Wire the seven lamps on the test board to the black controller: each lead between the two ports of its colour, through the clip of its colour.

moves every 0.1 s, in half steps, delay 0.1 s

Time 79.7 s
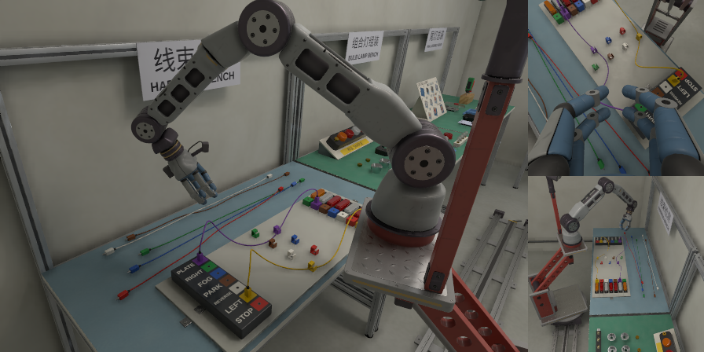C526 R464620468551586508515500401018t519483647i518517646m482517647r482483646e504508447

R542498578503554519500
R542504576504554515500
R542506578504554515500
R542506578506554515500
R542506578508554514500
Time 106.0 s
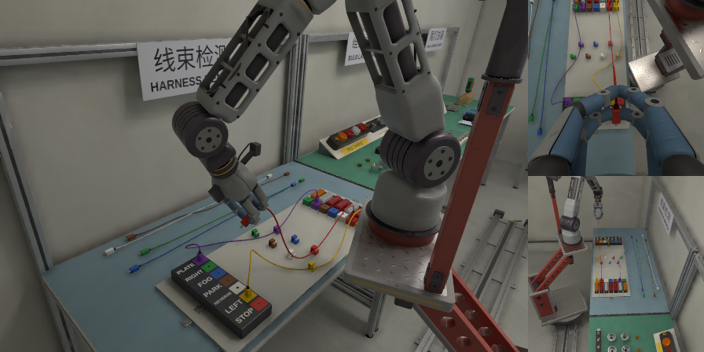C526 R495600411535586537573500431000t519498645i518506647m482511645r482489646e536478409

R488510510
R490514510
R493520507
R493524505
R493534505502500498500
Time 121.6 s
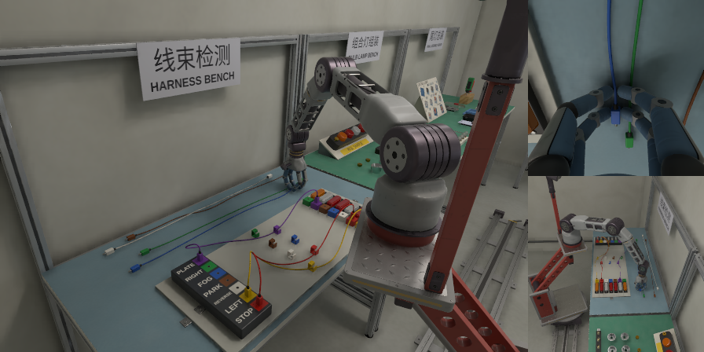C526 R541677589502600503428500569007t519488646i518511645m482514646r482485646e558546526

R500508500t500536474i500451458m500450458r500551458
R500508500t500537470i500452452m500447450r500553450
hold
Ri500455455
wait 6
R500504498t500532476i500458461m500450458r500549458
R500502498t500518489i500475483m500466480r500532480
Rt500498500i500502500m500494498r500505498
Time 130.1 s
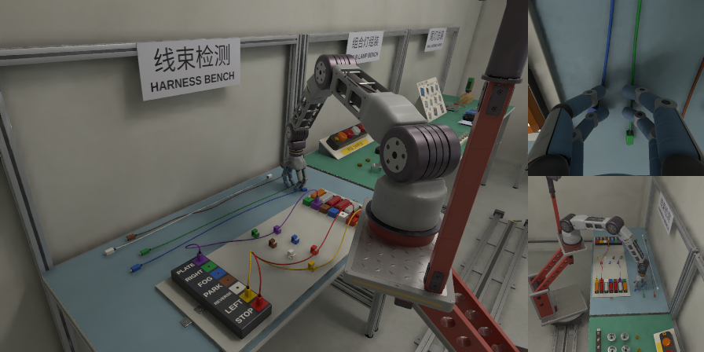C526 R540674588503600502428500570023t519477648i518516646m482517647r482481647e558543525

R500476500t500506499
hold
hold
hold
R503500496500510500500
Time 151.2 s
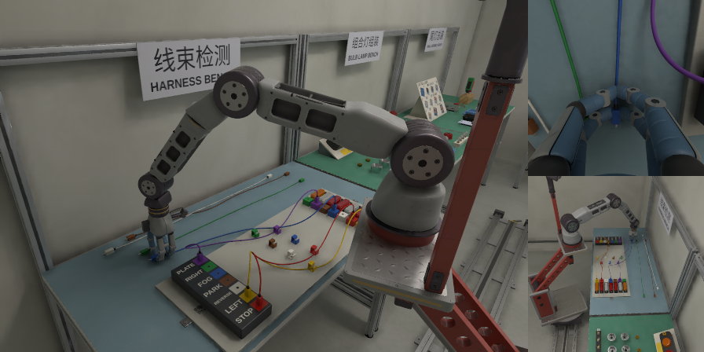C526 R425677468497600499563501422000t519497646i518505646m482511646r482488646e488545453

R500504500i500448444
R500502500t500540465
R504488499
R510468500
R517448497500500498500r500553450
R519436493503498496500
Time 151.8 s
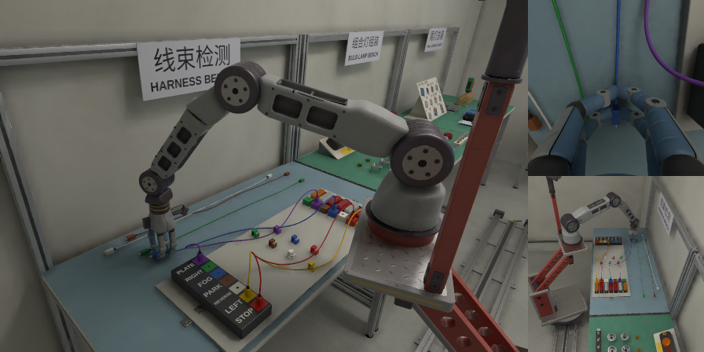C526 R426673468497600498563500422000t519497646i518505646m482511645r482488645e489542453

R527422484503498494500
R536408478505498493500
R544396467508498491500
R549392460508498491500
R555386452508498489500
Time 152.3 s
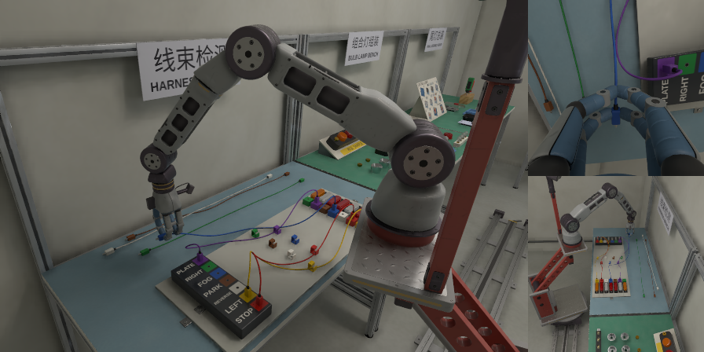C526 R435650463502600503564501423000t519497646i518505646m482511645r482488645e495522448

R557384449508496487500
R560384443511496486500
R563388442511496486500
R565392440513496484500
R565396440513496484500
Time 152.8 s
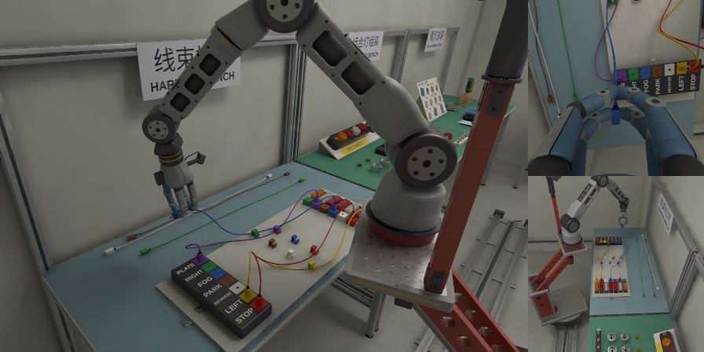C526 R451621449512599512567501425000t519497646i518505646m482511645r482488645e510497436

R565402438513496484500
R567410438513496484500
R568422436513496482500
R567432438515494482500
R563446442515494484500
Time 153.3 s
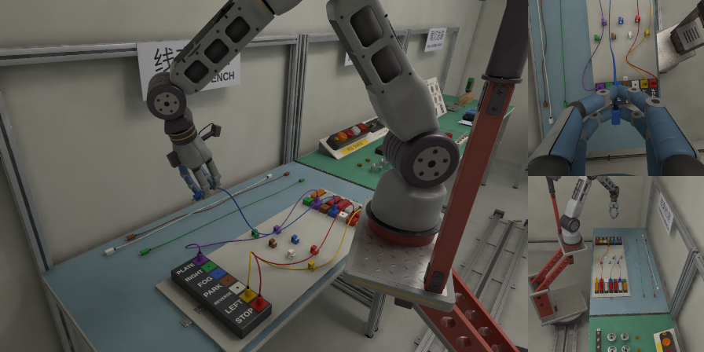C526 R469598434524594524570501428000t519497646i518505646m482511645r482488645e527482424

R558458447513496486500
R550472456511498486500
R543482463510498488500
R533494473508498491500t500536469i500450451m500450456r500550457
R525502482505498493500t500531476i500455461m500455465r500545466
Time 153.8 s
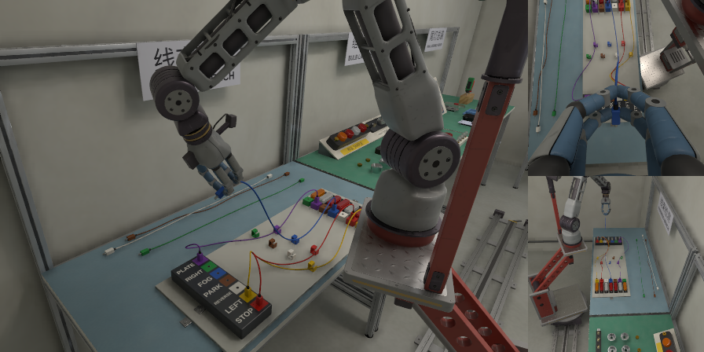C526 R482589422533588535572501431000t519497646i518505646m482511645r482488645e535478416

R516510491t500526481i500462470m500460473r500539474
R509514495t499520486i500469479m500467481r500532482
R506516499500500498500t499514491i500478486m500476488r500524488
R506516501t500507495i500488493m500484494r500515494
R504514501t500500499i500498499m500494499r500505499
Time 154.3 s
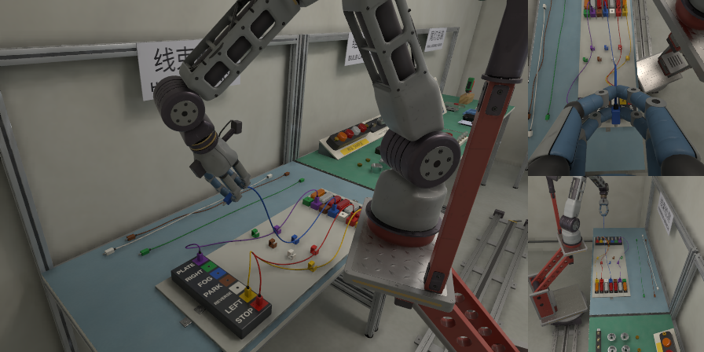C526 R486592420536586537573500431000t518495645i518505646m482511646r482488646e535478414

R502510500t500500499i500499499m500494498
R500506500t500500499
R502504502
hold
R500502500t500502499
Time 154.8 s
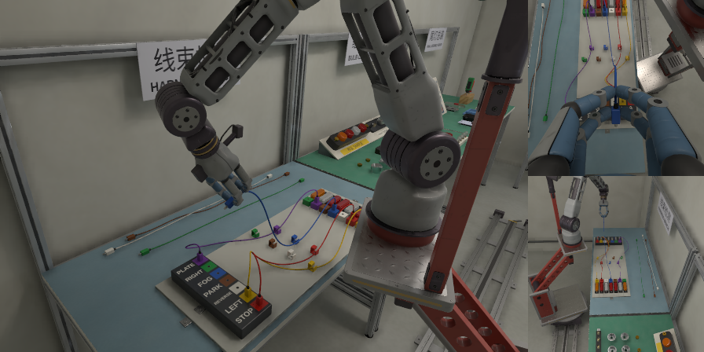C526 R487594421536586537573499431000t519493645i518506646m482512647r482486647e534479414

hold
hold
hold
hold
hold
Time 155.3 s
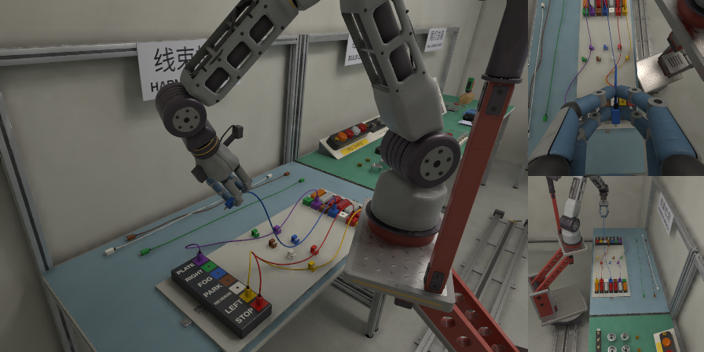C526 R487594421536586537573500431000t519493645i518506646m482512647r482486647e534479414

hold
R493492507
R486486512t500503499i500497499
R481486515
R484488513
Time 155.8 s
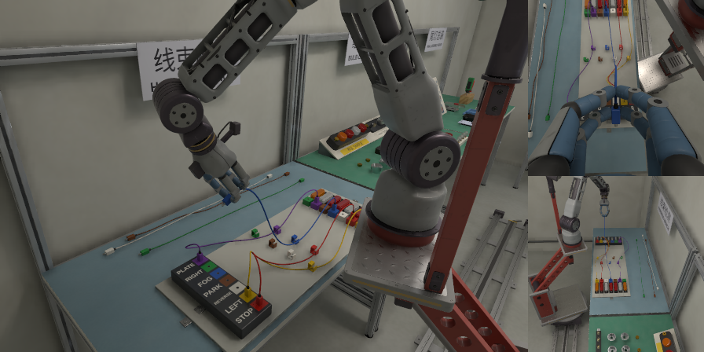C526 R485592422536586537573500431000t519493645i518506646m482512647r482486647e534479415

R483490515
R484494513
R486500512
R488504508
R493508507
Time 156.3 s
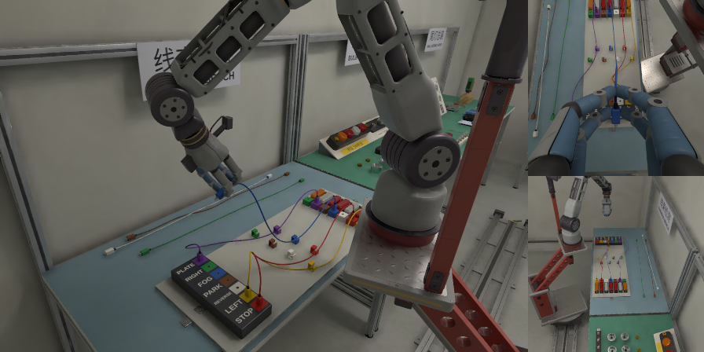C526 R481591426536586537573499431000t519493645i518507646m482512647r482486647e532480416

R495514503
R500518502
R500518500
R500518500
R500516500
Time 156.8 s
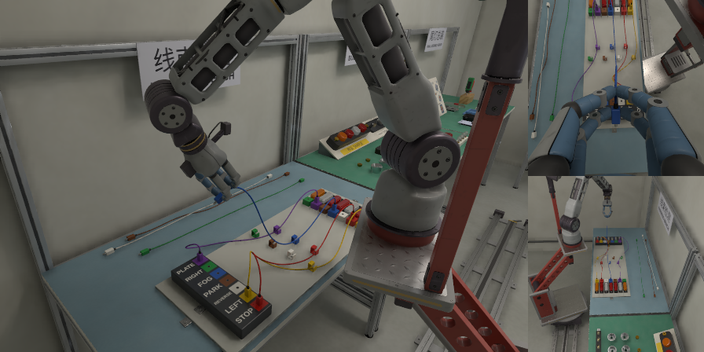C526 R480595426536586537573499431000t519493645i518507646m482512647r482486647e529481416

R500516500
R500514500
R500512500
R500510500
hold
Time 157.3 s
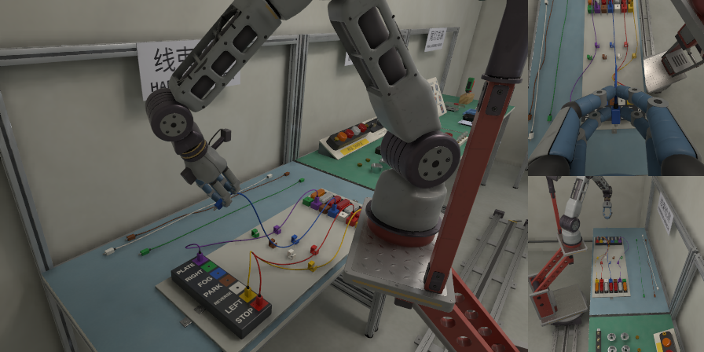C526 R480598426536586537573500431000t519493645i518507646m482512647r482486647e527483416

R500504500
R500502500
hold
hold
hold
R500496500
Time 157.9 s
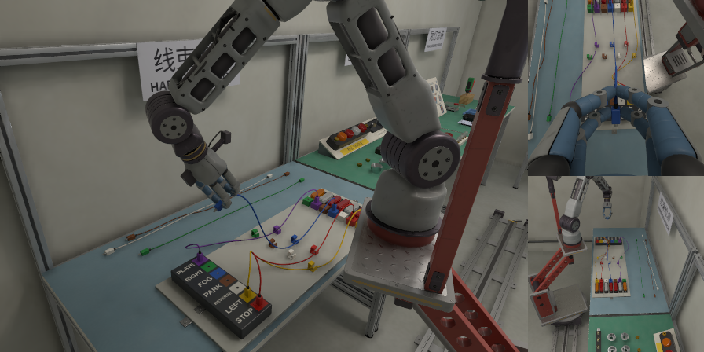C526 R480599426536586537573500431000t519493645i518507646m482512647r482486647e527483416

R500492500
R500488500
R500488500
R500488500
R500488498
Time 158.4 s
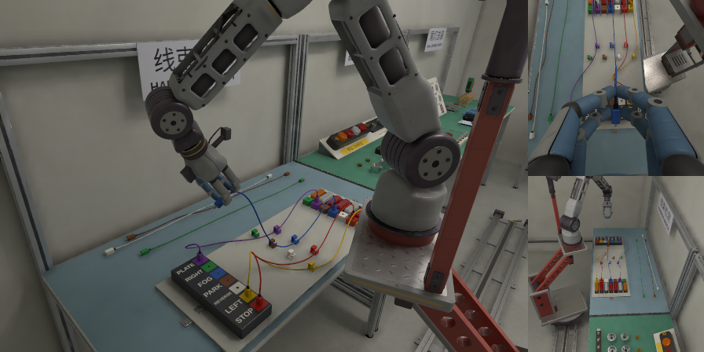C526 R480597426536586537573500431000t519493645i518507646m482512647r482486647e528482416

R500486498
R500488500
R502490500
R502492500
hold
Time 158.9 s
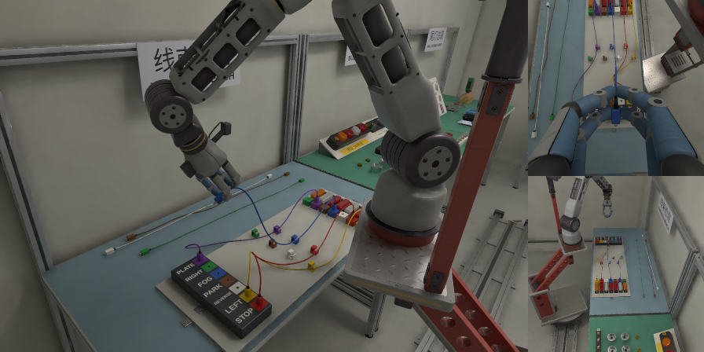C526 R480594426536586537573500431000t519493645i518507646m482512647r482486647e530481416

R500496500
hold
Ri500496499
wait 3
R498506500
R498510502
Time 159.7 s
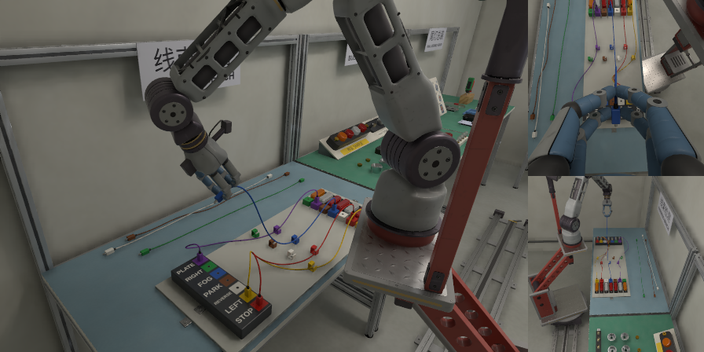C526 R480593426536586537573500431000t519493645i518506646m482512647r482486647e530481416

R493512505
R490510509
R488508512
R488506512
R488504512i500497499
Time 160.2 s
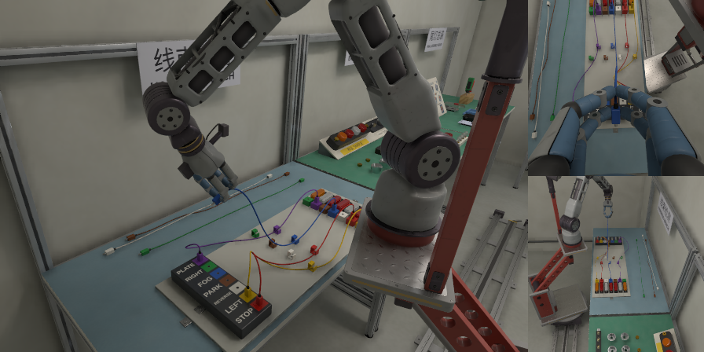C526 R478596428536586537573500431000t519493645i518506646m482512647r482486647e528482417

R488506512
R488504512
R486506512
R488504512
R488506512
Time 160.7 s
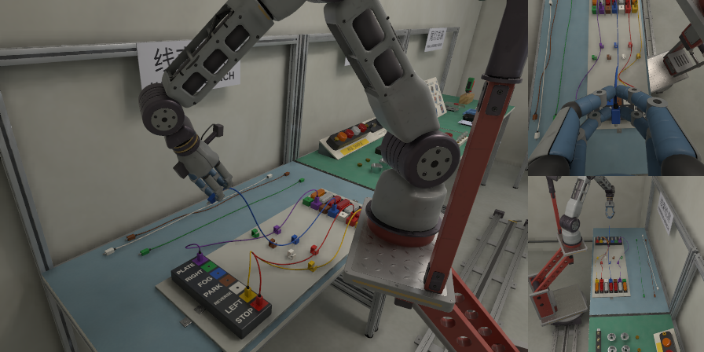C526 R475597431536586537573500431000t519493645i518506646m482512647r482486647e525484418

R488508510
R490514510
R492518509
R495522507
R493528507
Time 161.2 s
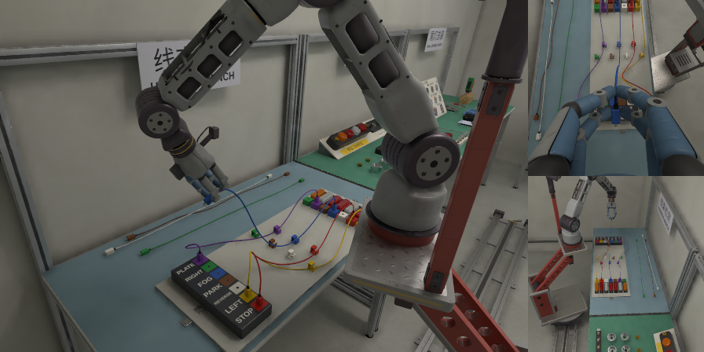C526 R472600434536586537573500431000t519493645i518506646m482512647r482486647e522486419

R493528507
R495518505
R498506502
hold
hold
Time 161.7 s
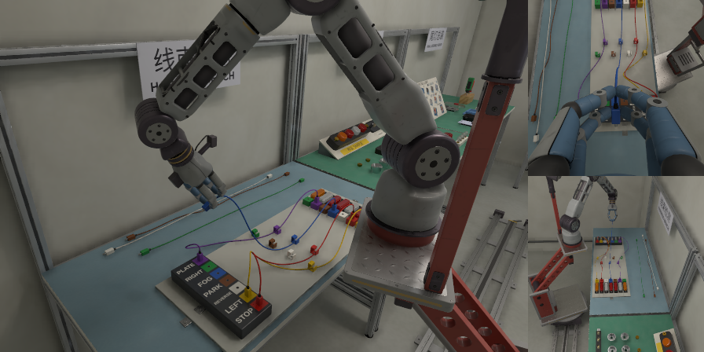C526 R471605435536586537573500431000t519493645i518506646m482512647r482486647e519489419

hold
hold
hold
R496516497507500495500
R493538495514500488500
R486570487524500478500
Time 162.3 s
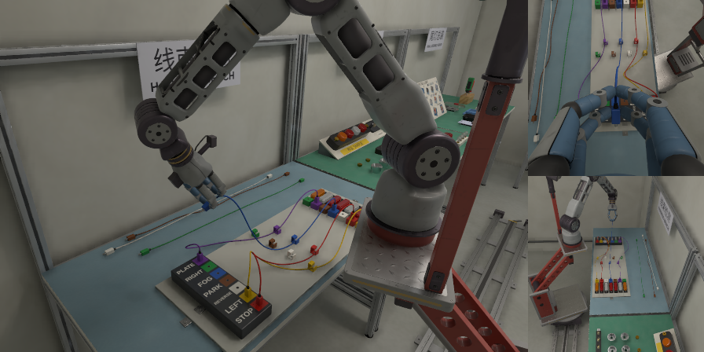C526 R471606435537585538573500431000t519493645i518506646m482512647r482486647e518490419

R484590487534500469500
R479608482539498464500
R480610484539498462500
R487608492541500460500
R496602499541500460500
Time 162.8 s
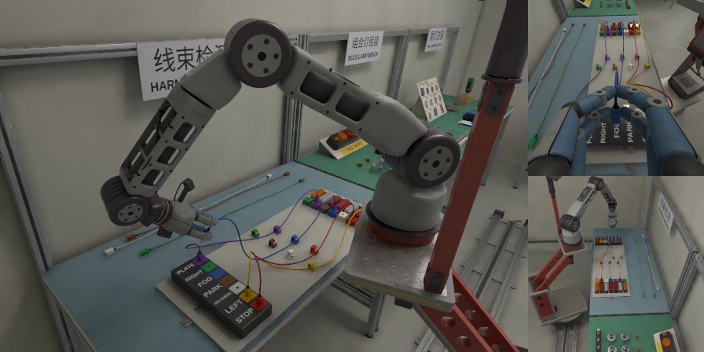C526 R467628432556558559573500431000t519493645i518506646m482512647r482486647e494522408

R509590510539500464500
R517576517536498468500
R519560519529498474500
R515548517522498479500
R512536514515500486500
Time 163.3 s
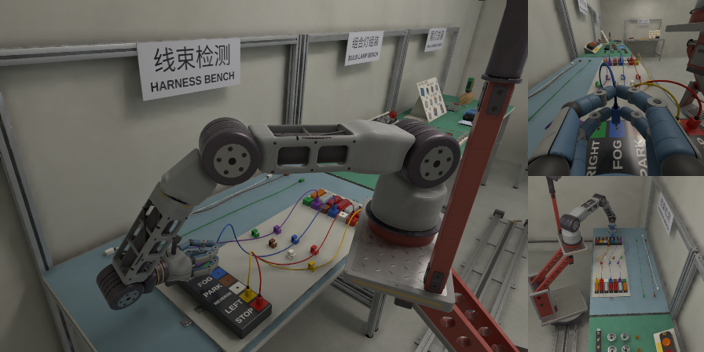C526 R469648434568517572573500431000t519493645i518506646m482512647r482486647e484565403

R510532510510500490500
R505518505507500495500
R502508502
R500500502500500500500
hold
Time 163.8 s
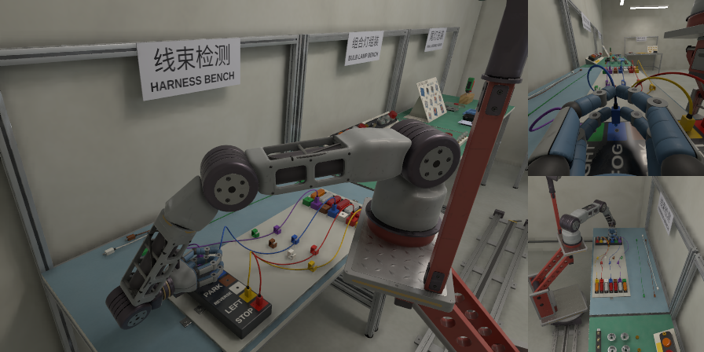C526 R471655437569505573573501431000t519493645i518506646m482512647r482486647e484577404

hold
R500502498
R500506498
R498508498
R500508498i500496499
R502508500
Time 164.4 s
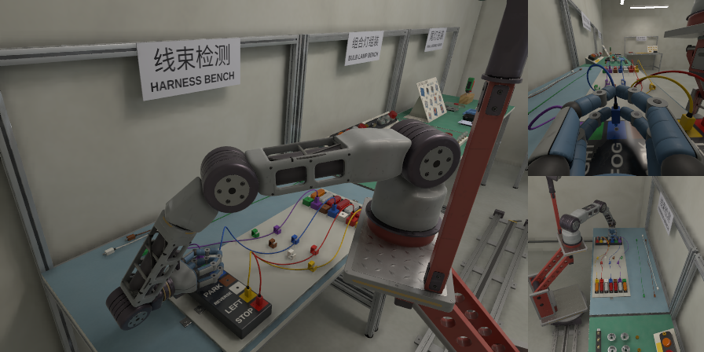C526 R471655437569505573573500431000t519493645i518506646m482512647r482486647e484578404

R502510502
R502510502t500503499
R502508502
R502506500
hold
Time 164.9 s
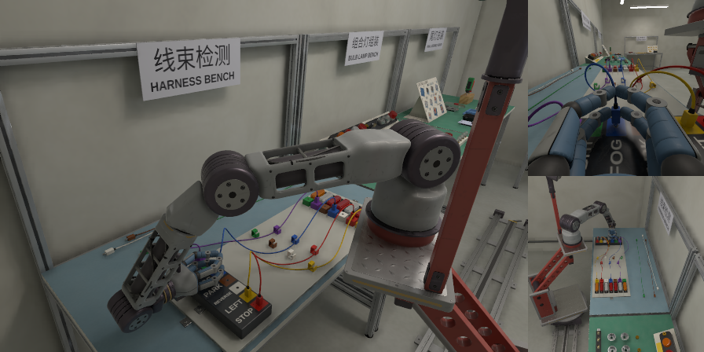C526 R471658437569505573573500431000t519493645i518506646m482512647r482486647e484580404

R500504500
R500504500t500503499i500497498
R500504500t500500499i500500499m500495498r500505498
Rt500495500i500506500m500498499r500503499
Rt500491501i500509501m500500499r500502500
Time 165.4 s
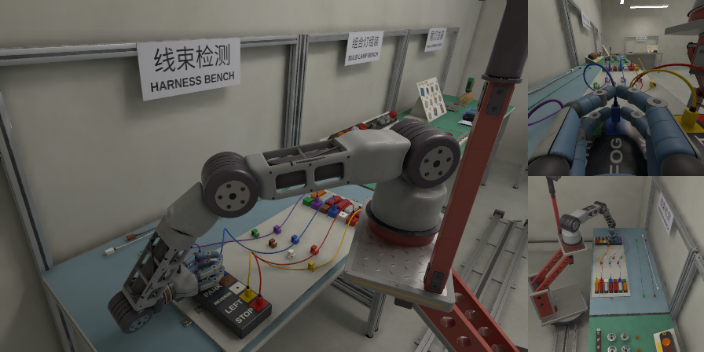C526 R471658437569505573573500431000t519493645i518506646m482512647r482486647e484581404

Rt500493501r500502499
Ri500504501
R498500500i500501500
Rt500501500r500503499
R498500498i500499499
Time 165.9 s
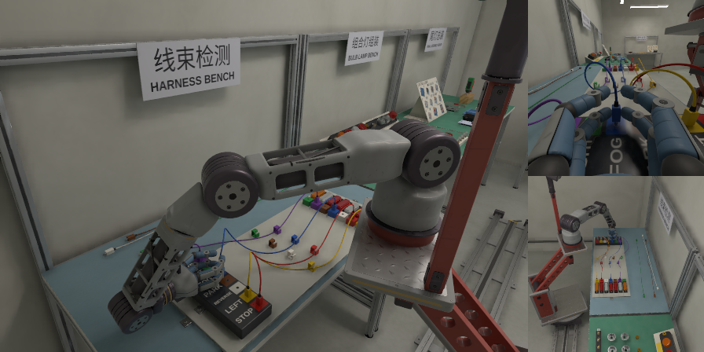C526 R471658437569505573573500431014t519485646i518515647m482514647r482486647e484581404

Rm500497499
Ri500497500m500499500r500501500
Rt500503501i500496501
Rt500504501
Ri500494500m500499500
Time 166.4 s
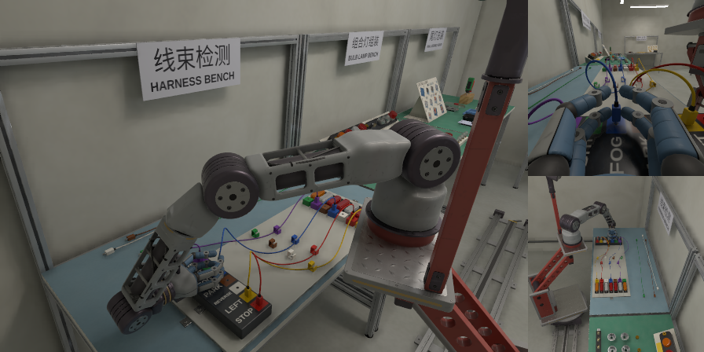C526 R471658436569505573573500431010t519487646i518512647m482514647r482486647e485581404

Rt500505500i500493500
Rt500506499i500494499
Rt500502499i500498499m500497499r500503499
Rt500512494i500482490m500480491r500520491
Rt500527482i500461471m500459473r500541473
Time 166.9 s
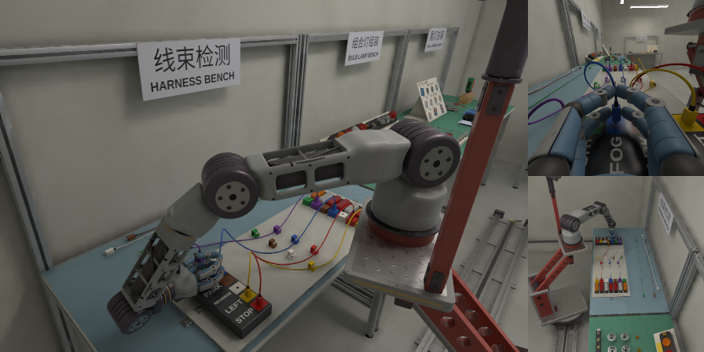C526 R471658436569505573573500431000t519493647i518506647m482514647r482486647e485581404

Rt500539469i500449448m500447451r500554451
Rt500539466i500449444m500446447r500555446
Rm500447448r500555447
Rm500448449
Rt500537468
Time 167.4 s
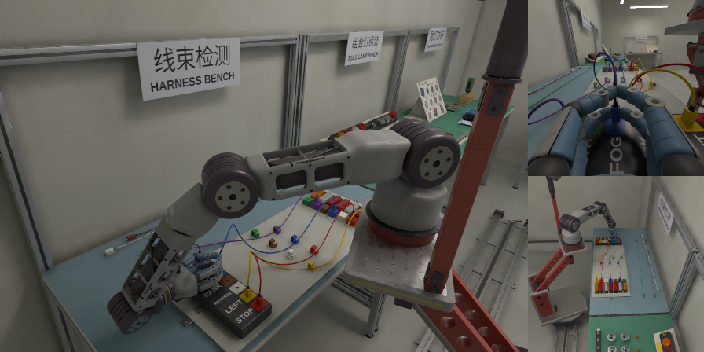C526 R471658436569505573573500431000t519496644i518505646m482510645r482488646e485581404

hold
hold
hold
hold
R498502500
R498506500
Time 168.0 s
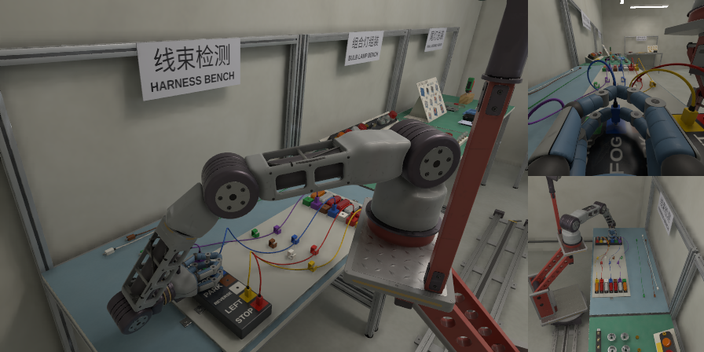C526 R471658436569505573573500431000t519496644i518505646m482510645r482488646e485581404

R498510500
R500510500
hold
hold
hold
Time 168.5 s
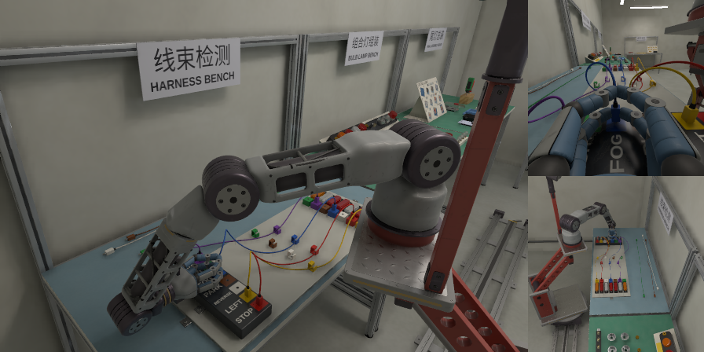C526 R471659436569505573573500431000t519496644i518505646m482510645r482488646e485583404

hold
R498508500
R498512500
R500516500
R500520500
hold
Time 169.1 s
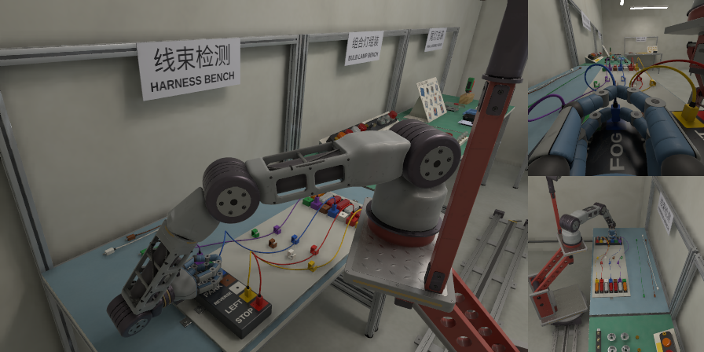C526 R471660436569505573573500431000t519496644i518505646m482510645r482488646e485584404

hold
R500506502t499537469
R500502502t499530477i500454458m500453462r500549460
Rt500511493i500478485m500474486r500527485
R498502498t500492501i500505499m500499500r500502499
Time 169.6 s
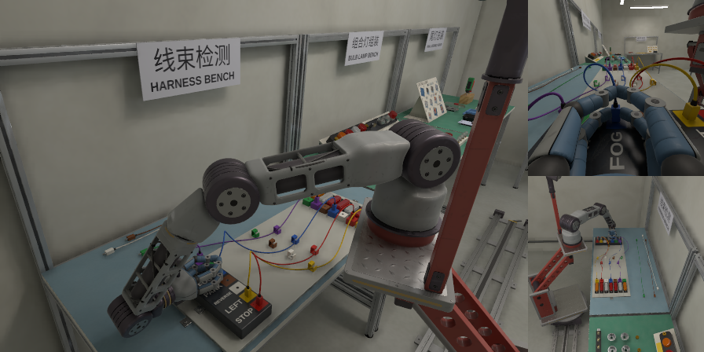C526 R471661436569505573573500431000t518496644i518505646m482511645r482488646e485584404

R493494493493500507500t500488502i500511501m500505501r500496500
R486482485485500514500t500492503i500507502m500501501r500501500
R479460480478504523500t500493502i500508502m500504501r500498500
R479442482470508531500i500505500m500504500r500497500
R488424502465516537500m500503500r500497500
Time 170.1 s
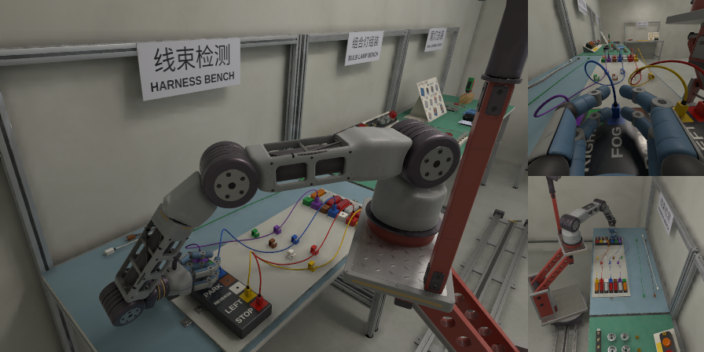C526 R468656433568521570572500430013t519484647i518514647m482515647r482485647e484574403

R502412523465526537500
R514408539469532537500
R519408544473534538500
R522414550475536538500
R525422557480540537500
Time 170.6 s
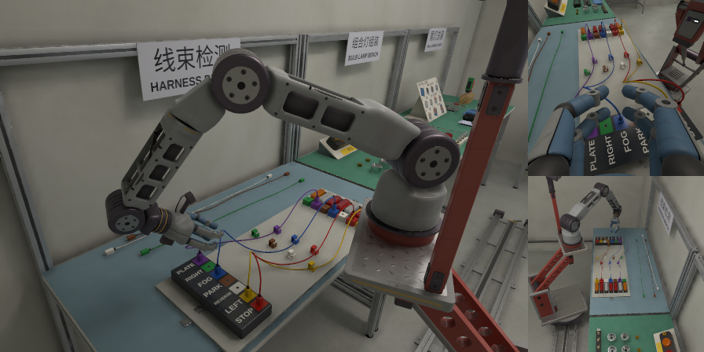C526 R470635440567560543553501415018t519483647i518516646m482517647r482483647e489531417

R528432564484542536500
R533444570488544533500
R537460579491548529500
R540472586494550525500
R542484590498552522500
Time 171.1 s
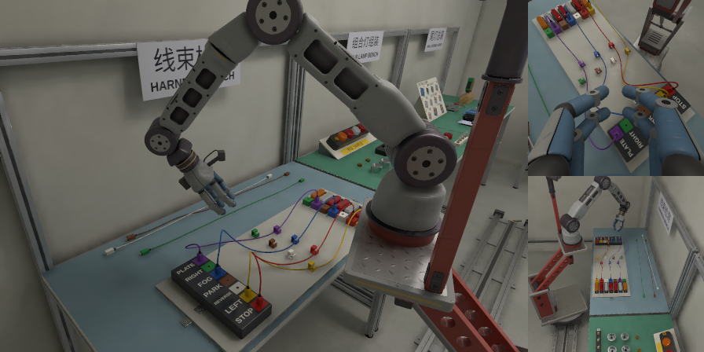C526 R478621457556583509516500401018t519483647i518517646m482517647r482483647e506503438

R543492593501554520500
R545500595503554517500
R546504597504554515500
R547506595506554515500
R546506597506554515500
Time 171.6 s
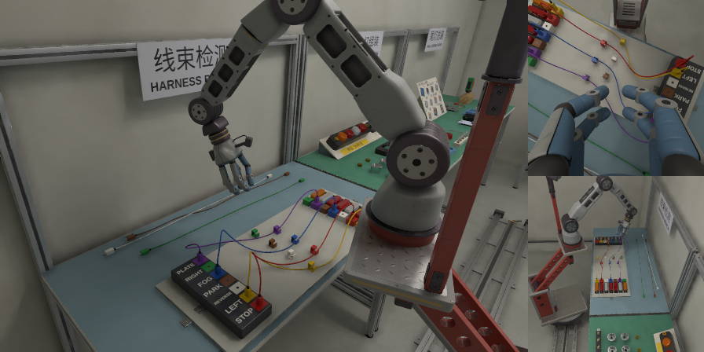C526 R489620481540591487468500405018t519483647i518517646m482517647r482483647e520495459

R547504595508554514500
R546508597510554512500
R547506595512554512500
R547506595512556510500
R547506593512556510500
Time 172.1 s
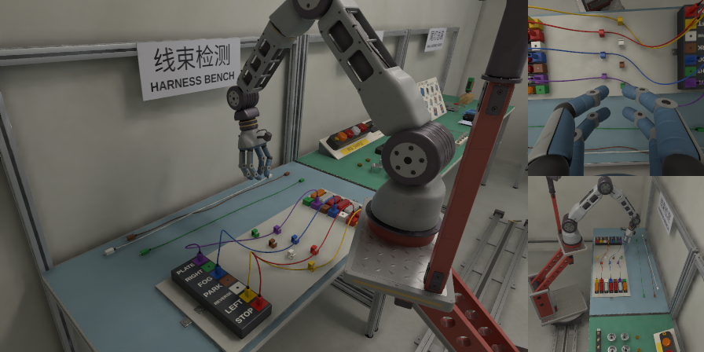C526 R501622506519596479427500432018t519483647i518517646m482517647r482483647e533492475

R547506595513554508500
R547506595515554507500
R547508595515554505500
R548512597516554503500
R548518601516554503500
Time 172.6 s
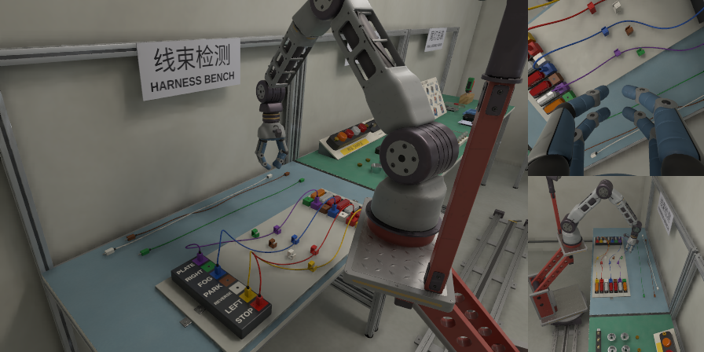C526 R512624531504599485403500475018t519483647i518517646m482517647r482483647e545493486

R549524604516554501500
R553530608516556499500
R554538613512556498500
R556546615511554498500
R555556617511548498500
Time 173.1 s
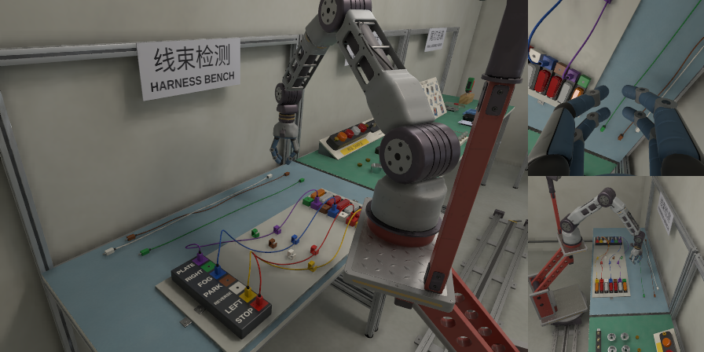C526 R526631559499600496403500524018t519483647i518517646m482517647r482483647e553500500

R554564615509544495500
R552570612507542497500
R549574608504540499500
R548572601502536498500
R543570593503530496500
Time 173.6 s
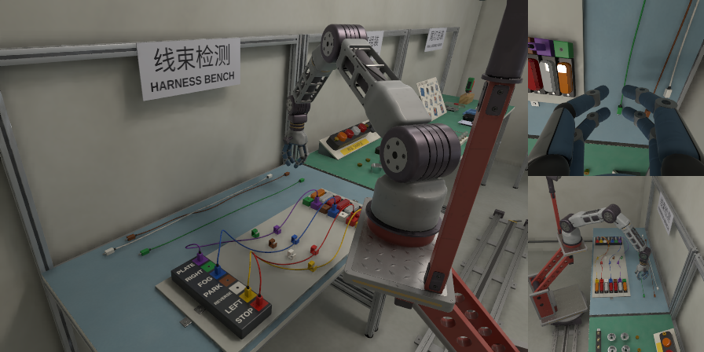C526 R539648588501600501420500559018t519483647i518517646m482517647r482483647e559522517

R532562572504522499500
R522556548504516499500
R511548528502510500500
R507546517500506500500
R505540509
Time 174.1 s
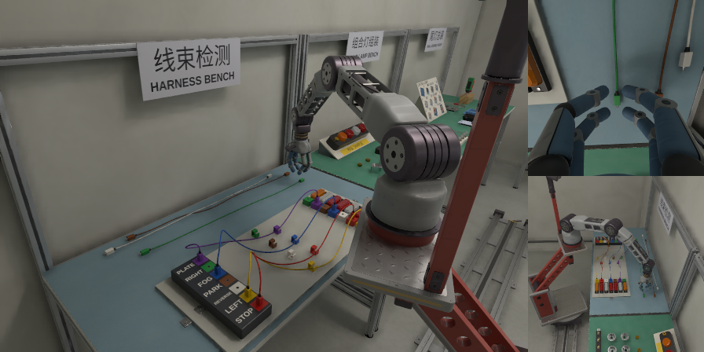C526 R546663603502600502431500572018t519483647i518517646m482517647r482483647e563544527

R501536504
R500522502502500500500
hold
hold
R500512498
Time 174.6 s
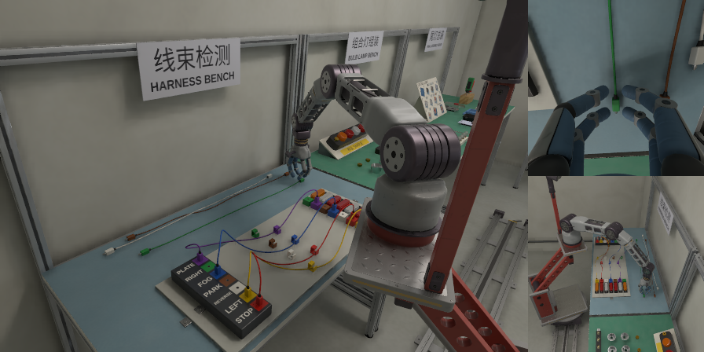C526 R547669604502600502431500573018t519483647i518517646m482517647r482483647e563551528

R498522498
R498530500
R500526500
R500524500
R500520500t500502500i500499500m500498500r500502500
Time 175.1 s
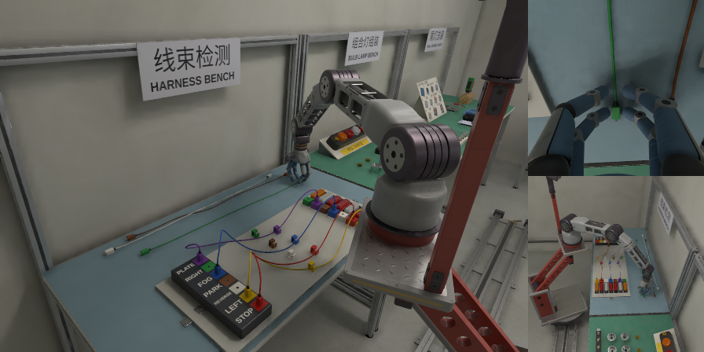C526 R546675604502600502431500572018t519483647i518517646m482517647r482483647e563555529

R500514502t500506500i500496500m500494500r500505500
R500510500
Rt500506500i500496501m500494500r500505500
Rt500506499i500496500m500499499r500500499
Rt500506499i500495500r500500499
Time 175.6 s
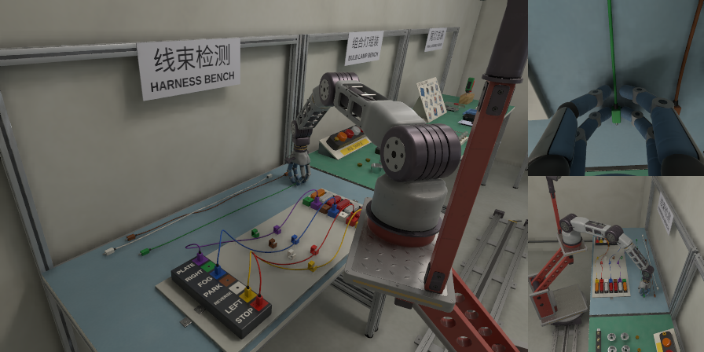C526 R546676604502600502431500572009t519487647i518513647m482513648r482486647e563557529

Rt500506500i500495500
Ri500495500
Rt500505500i500495500
R500510498500500498500t500506500i500495500
Ri500494500
